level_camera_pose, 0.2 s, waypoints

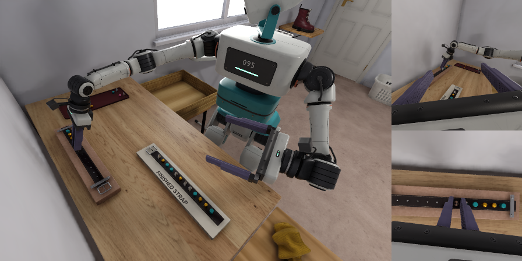R -433 627 544, -27 94 -21, -61 0 79, 18. L 101 389 391, -88 7 46, 42 -33 85, 128. Base. Camera 692, 5 68 73, 100 -8 0
R392657386473594479439500579018 L525597348412507546542467585128 B500500500

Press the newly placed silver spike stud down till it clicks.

R392656386474594480440500580018
